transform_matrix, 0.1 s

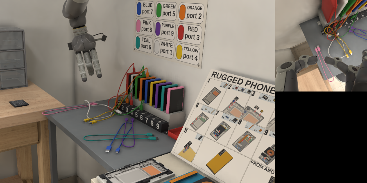R 725 86 151, 14 -20 -97, -72 -69 4, 19, tips 0 -22 158, 30 125 157, 0 20 160, -30 125 157. Base. Camera -263 -810 473, 80 53 -29, 56 -83 4
matrix: 0.679 -0.720 0.145 0.725 -0.692 -0.693 -0.203 0.086 0.246 0.037 -0.968 0.151; gripper: 0.019; thumb: 0.000 -0.022 0.158; index: 0.030 0.125 0.157; middle: 0.000 0.020 0.160; ring: -0.030 0.125 0.157
base: 0.000 0.000 0.000

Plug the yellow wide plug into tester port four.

matrix: 0.806 -0.560 0.189 0.719 -0.544 -0.828 -0.135 0.095 0.232 0.006 -0.973 0.152; thumb: 0.000 -0.023 0.158; index: 0.030 0.124 0.156; ring: -0.030 0.124 0.156
